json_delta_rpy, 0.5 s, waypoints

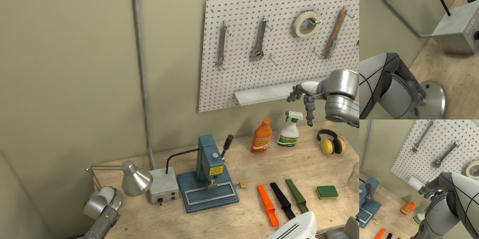R 497 -201 740, 0 0 -100, 100 0 0, 104, tips 9 -10 133, 25 112 135, 7 113 135, -11 113 131. L 649 513 143, 16 7 -99, -88 45 -11, 0, tips 23 -48 87, 19 -52 135, 7 -47 80, -11 -43 71. Camera -194 399 1560, 66 -17 -73, -24 -97 1

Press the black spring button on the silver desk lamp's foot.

{"right": {"position": {"x": 0.1, "y": -0.3, "z": 0.1}, "rotation": {"roll": 0.1, "pitch": 0.0, "yaw": 0.0}}, "left": {"position": {"x": 97.2, "y": -18.2, "z": -74.1}, "rotation": {"roll": 7.8, "pitch": -7.0, "yaw": -4.6}, "thumb": {"thumb_x": 0.1, "thumb_y": 0.1, "thumb_z": -0.1}, "index": {"index_x": -0.9, "index_y": -0.6, "index_z": 0.8}, "middle": {"middle_x": 0.0, "middle_y": 0.0, "middle_z": -0.1}, "ring": {"ring_x": 0.0, "ring_y": 0.0, "ring_z": -0.1}}}
